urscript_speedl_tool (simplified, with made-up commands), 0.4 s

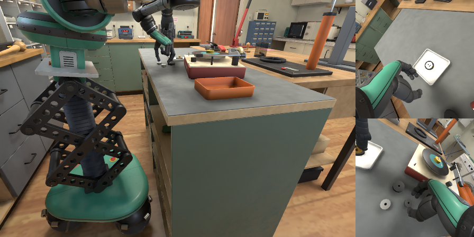R -68 156 936, -6 100 8, 100 6 -7, 35, tips 15 22 124, 23 72 125, 7 71 125, -10 40 64, -22 40 58. L -42 87 1122, -2 98 -22, -5 -22 -98, 35, tips 15 -22 124, 24 -72 125, 6 -72 125, -10 -40 66, -22 -39 59. Base. Camera 1057, 1 47 88, 100 -1 0

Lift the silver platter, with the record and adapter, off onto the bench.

right: speedl(in_tool([-0.052, 0.078, -0.154, 0.16, 0.02, 0.33]), a=5)
right: rq_move(161)
right: set_thumb([0.000, 0.000, 0.000])
right: set_index([0.000, 0.000, 0.000])
right: set_middle([0.000, 0.000, 0.000])
right: set_ring([0.000, 0.000, 0.003])
right: set_little([0.000, 0.000, 0.000])
left: speedl(in_tool([0.097, 0.066, 0.005, -0.24, 0.10, -0.35]), a=5)
left: rq_move(161)
left: set_thumb([0.000, 0.000, 0.000])
left: set_index([0.000, 0.000, 0.000])
left: set_middle([0.000, 0.000, 0.000])
left: set_ring([0.000, 0.000, 0.000])
left: set_little([0.000, 0.000, 0.000])
set_base([0.000, 0.000, 0.000])
